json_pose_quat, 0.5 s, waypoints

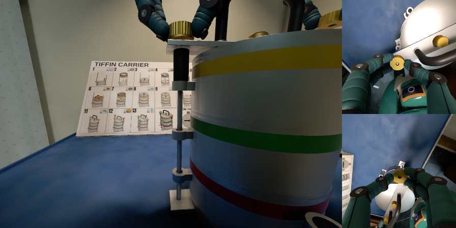R 434 -131 258, 1 1 -100, -72 -69 -1, 18, tips 0 -18 145, 12 17 147, -12 16 147. L 329 54 220, 1 0 -100, -16 -99 -1, 17, tips 0 17 145, 12 -18 147, -12 -18 146. Base. Head 16 11. Camera 189 26 153, 94 28 -18, 28 -96 0
{"right": {"position": [0.434, -0.131, 0.258], "rotation": [0.004, -0.920, 0.391, -0.003], "gripper": 0.018, "thumb": [0.000, -0.018, 0.145], "index": [0.012, 0.017, 0.147], "middle": [-0.012, 0.016, 0.147]}, "left": {"position": [0.329, 0.054, 0.220], "rotation": [0.003, -0.997, 0.079, -0.006], "gripper": 0.017, "thumb": [0.000, 0.017, 0.145], "index": [0.012, -0.018, 0.147], "middle": [-0.012, -0.018, 0.146]}, "base": [0.000, 0.000, 0.000], "head": [0.287, 0.184]}

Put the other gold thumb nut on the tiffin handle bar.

{"right": {"position": [0.392, -0.101, 0.240], "rotation": [0.000, -0.957, 0.290, 0.000], "gripper": 0.004, "thumb": [0.000, -0.008, 0.141], "index": [0.012, 0.010, 0.145], "middle": [-0.012, 0.008, 0.143]}, "left": {"gripper": 0.003, "thumb": [0.000, 0.006, 0.141], "index": [0.012, -0.007, 0.143], "middle": [-0.012, -0.011, 0.144]}}
